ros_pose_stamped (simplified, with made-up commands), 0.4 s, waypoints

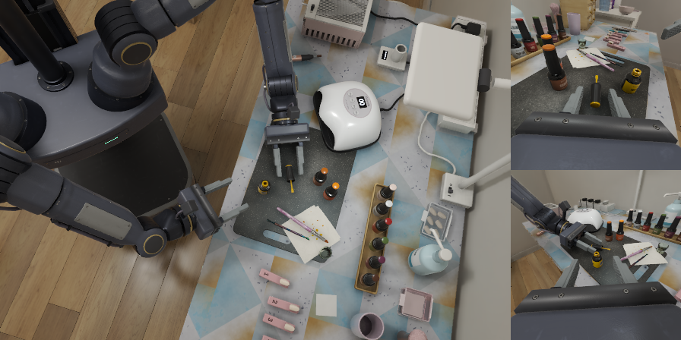R 460 274 104, -9 94 -33, 100 9 0, 62. L 442 441 20, 87 -32 -38, -34 -94 1, 46. Camera 701 170 1017, -28 18 -94, 45 89 4
right_pose: {position: {x: 0.4604, y: 0.2738, z: 0.1037}, orientation: {x: -0.551, y: -0.603, z: -0.389, w: 0.426}}
right_gripper: {position: 0.0624}
left_pose: {position: {x: 0.4425, y: 0.4410, z: 0.0198}, orientation: {x: 0.817, y: -0.143, z: 0.549, w: 0.101}}
left_gripper: {position: 0.0460}

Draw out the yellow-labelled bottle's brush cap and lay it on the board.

right_pose: {position: {x: 0.4611, y: 0.2736, z: 0.1038}, orientation: {x: -0.551, y: -0.603, z: -0.389, w: 0.426}}
left_pose: {position: {x: 0.4403, y: 0.4420, z: 0.0258}, orientation: {x: 0.817, y: -0.144, z: 0.549, w: 0.100}}
